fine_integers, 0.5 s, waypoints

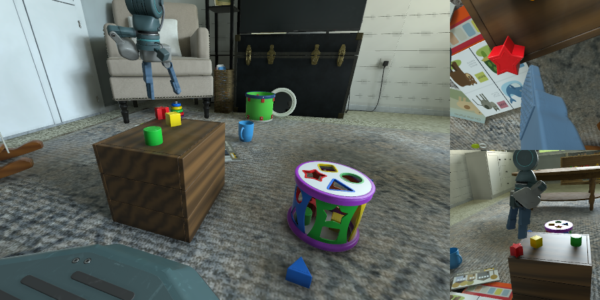R 650 254 337, 11 13 -99, -76 64 0, 71. Camera 70 -179 443, 87 28 -40, 31 -95 1
64986,25382,33660,-12582,27071,1061,7100

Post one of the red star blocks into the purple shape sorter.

65374,26280,29089,-12630,26987,1092,7100
